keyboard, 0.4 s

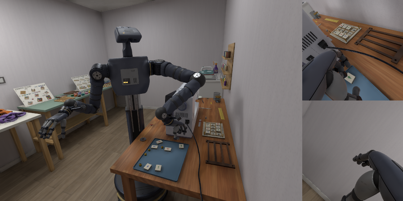R -528 376 674, -5 85 -53, -7 -53 -85, 96, tips 15 -12 123, 21 106 124, 4 106 125, -13 107 122, -28 104 102. L 156 510 801, 17 97 -15, -73 2 -69, 32, tips 16 -15 108, 16 -79 109, 6 -44 74, -10 -40 66, -21 -39 60. Base. Camera 644, -2 30 95, 100 7 0

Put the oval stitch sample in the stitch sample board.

L> a70 f42 w73 i1 e10 j2
